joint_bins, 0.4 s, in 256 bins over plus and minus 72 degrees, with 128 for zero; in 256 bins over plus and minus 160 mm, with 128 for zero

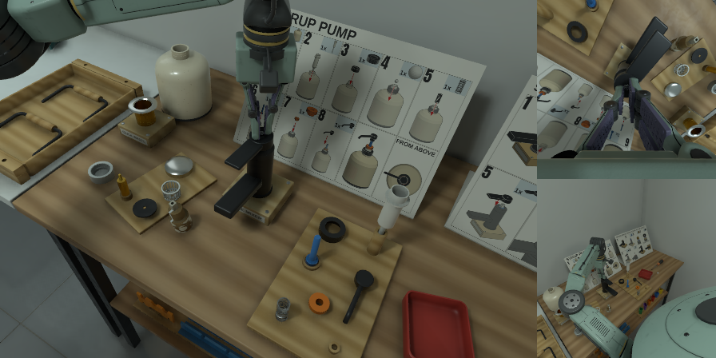R joints -28 110 83 76 -108 -102 -93, 786 -124 185, 0 0 -100, -67 75 0, 7. Torso joints 620. Camera 384 -428 589, 56 39 -73, 62 -78 5

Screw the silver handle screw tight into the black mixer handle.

131 123 122 126 135 123 216 0 128
